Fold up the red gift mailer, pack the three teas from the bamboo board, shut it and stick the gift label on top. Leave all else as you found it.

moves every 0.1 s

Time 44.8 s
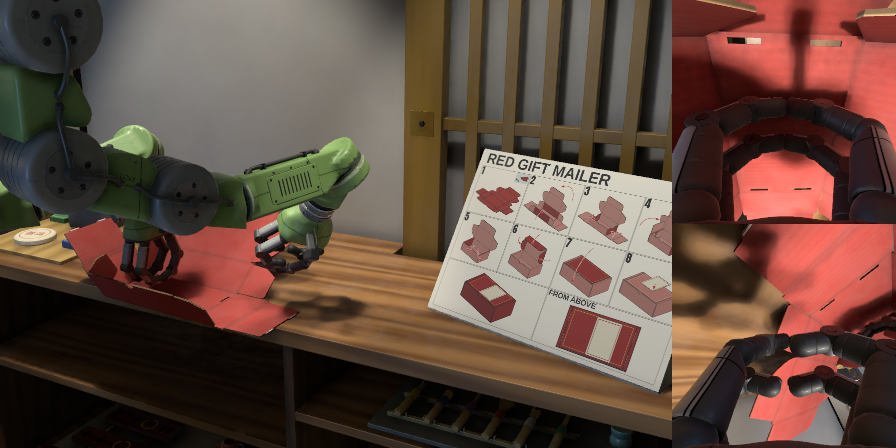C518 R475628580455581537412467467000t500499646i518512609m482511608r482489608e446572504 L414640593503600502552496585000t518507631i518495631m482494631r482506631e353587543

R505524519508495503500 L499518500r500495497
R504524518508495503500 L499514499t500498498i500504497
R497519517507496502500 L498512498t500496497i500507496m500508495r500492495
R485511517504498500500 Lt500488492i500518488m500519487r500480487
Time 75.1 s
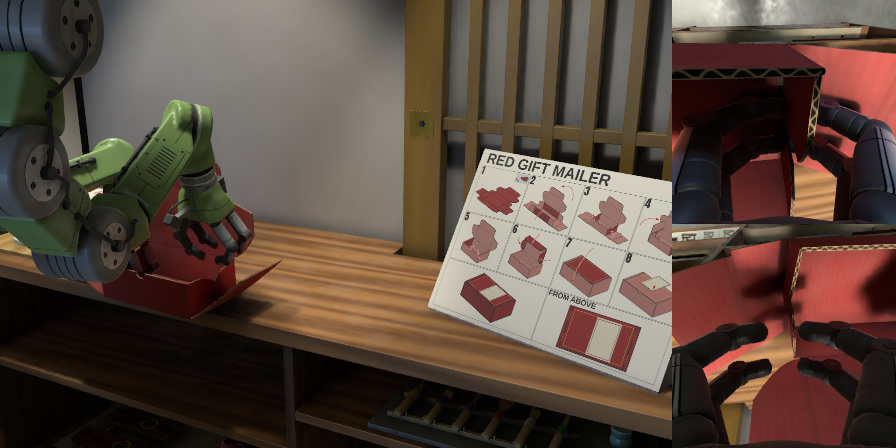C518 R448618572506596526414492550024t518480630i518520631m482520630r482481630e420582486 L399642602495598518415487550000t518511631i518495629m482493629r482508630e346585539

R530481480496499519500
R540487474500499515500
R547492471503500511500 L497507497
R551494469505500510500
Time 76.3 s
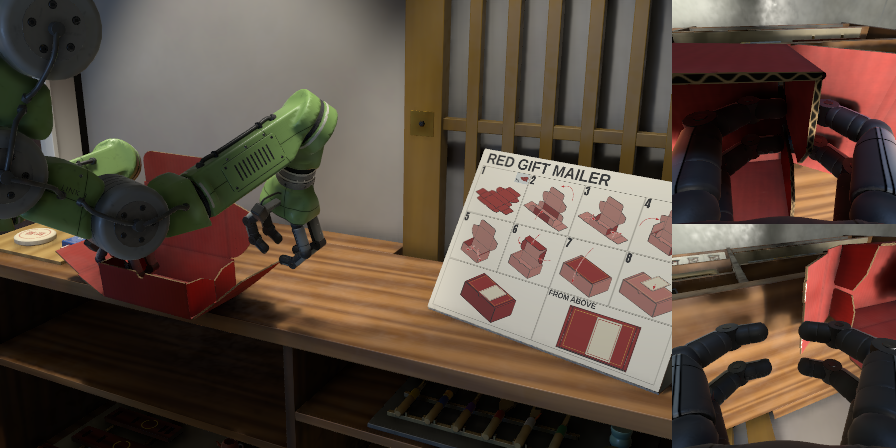C518 R476612555479593531419466548024t518480630i518520631m482520630r482481630e432574489 L399642602495598518415487550000t518511631i518495629m482493629r482508629e346586539

R499499498
hold
hold
hold
R505524495504500507500 L497506497t500491494i500511495m500512495r500486492
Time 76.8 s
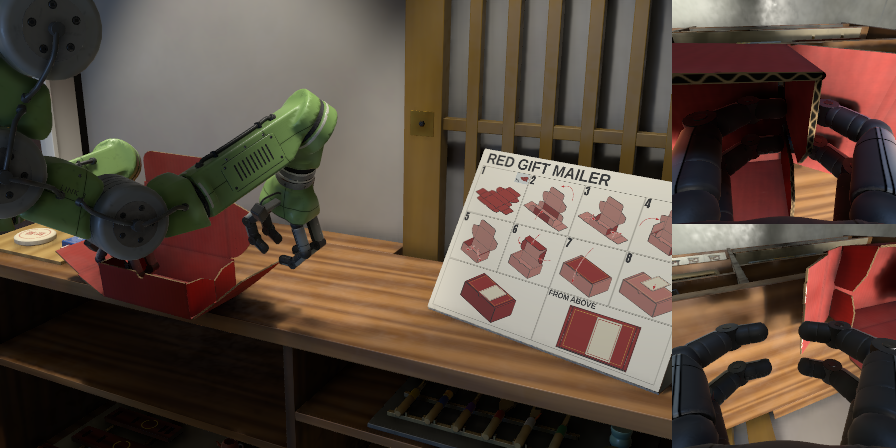C518 R476612555479593531419466548024t518480630i518520631m482520630r482481630e432574489 L399642602495598518415487550000t518510630i518495629m482493629r482508629e346586539

R510546492508500514500t500498500i500502500m500502500r500497500 L497505497t500486490i500517489m500518489r500479486
R505548495509501514500 L498503498i500518488m500519488
R495537501507501509500t500498500i500502500m500502500 L498502498t500486490r500479486
R484519507502501502500t500494500i500506500m500506500r500494500 L498501499
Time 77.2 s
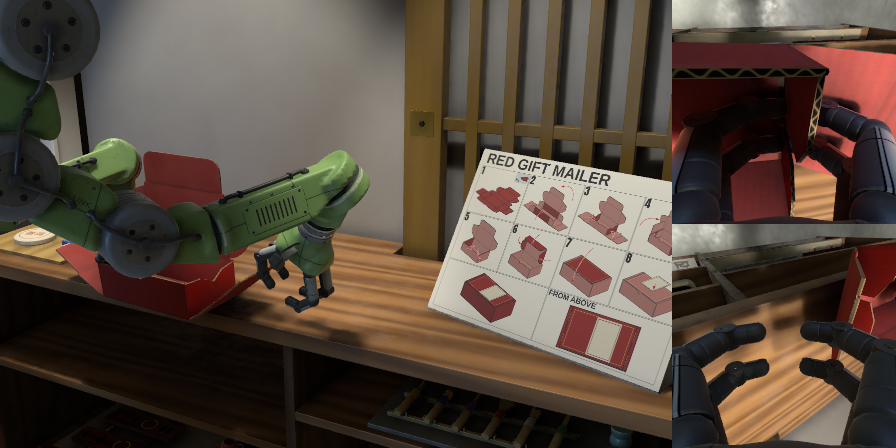C518 R478630554463584540427447543027t518478630i518521631m482522631r482478630e435580488 L399642601495598517415487550000t518510630i518495629m482493630r482508629e346585538

R479502511498500496500t500498500i500502500m500502500r500498500 L497500499m500519487
R479487510493500488500t500494500i500507500m500507500r500494500
R482479508490500483500t500499500i500503500m500501500r500499500
R482479509491500485500t500494500i500508500m500506500r500494500
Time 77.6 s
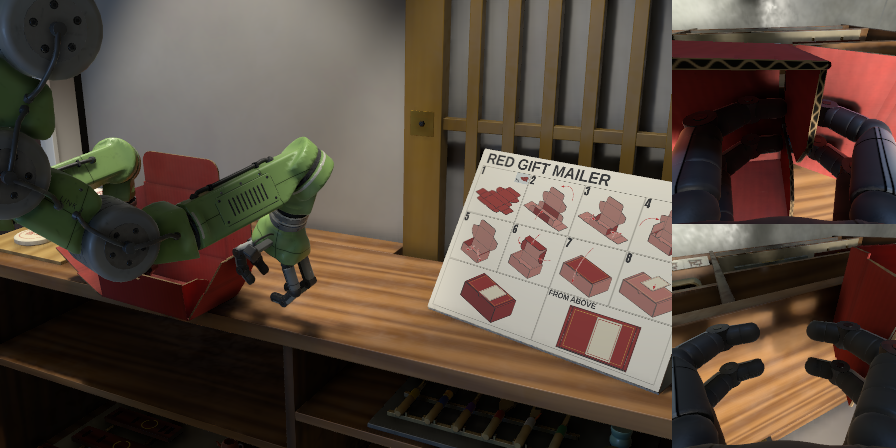C518 R470626558476591533421462548038t518473630i518527631m482527631r482473630e428580487 L399642601495598517415487551000t518509630i518495629m482493630r482508630e346585538

R478485512494500490500t500495500m500505500r500495500
R475491514497500494500i500506500
R472494516498500497500
R470499518i500505500
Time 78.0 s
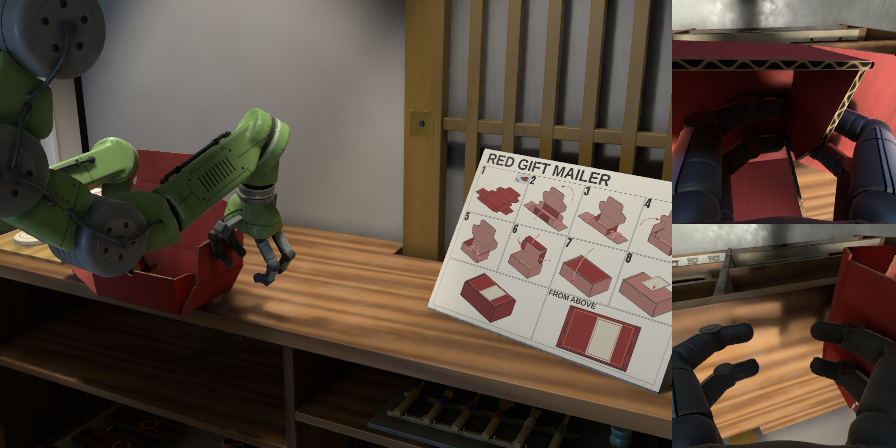C518 R461621563486595527417473549045t518468630i518529630m482532631r482469630e424579486 L398642602494598517415486550000t518511631i518495630m482493630r482510631e345585538

R470502519498501498500i500506500 Lt501484488r500476482
R469505518497501496500 Lt501483488i500519485m500519485
R469507518496501493500i500505500 Li500519486m500517488r500476482
R469510518494501490500i500504500
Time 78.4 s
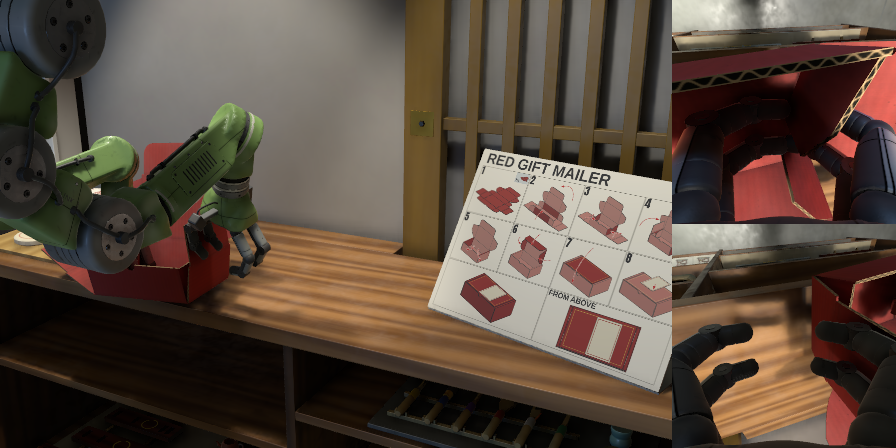C518 R450621569487596526417475549050t518468630i518534630m482532631r482468630e423579487 L399642601495598517415487552000t520511631i518497628m482497628r482507629e345585538

R475505516493501487500i500501500 Lt499486490r500481486
R479507512492501485500i500498500
R483511509492500483500i500497500
R492516507496500482500 L500500499
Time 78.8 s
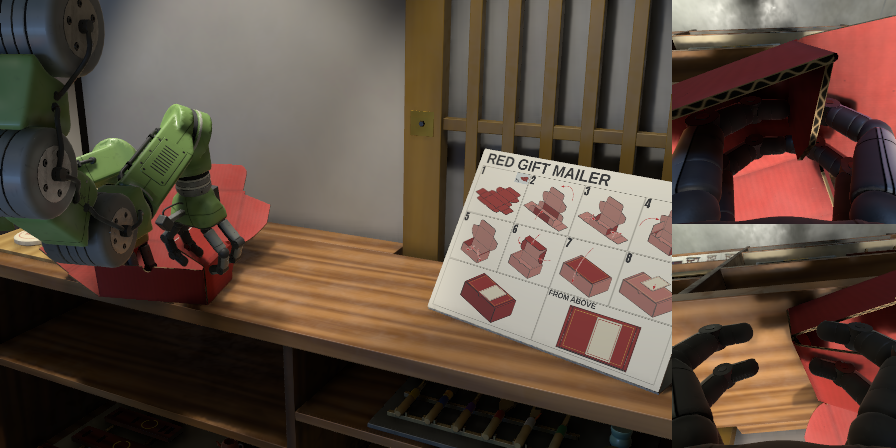C518 R441625575508599515414499551050t518468630i518534630m482530630r482468630e420579492 L399642601494598517415486551000t519511631i518497628m482497628r482507629e346585538

R500519507501500482500t500502500i500495500m500499501r500503500
R506521506506499486500m500500502
R511525504509498489500t500506499i500491500m500494501r500510497
R515529503509499491500t500512496i500484498m500486497r500519493
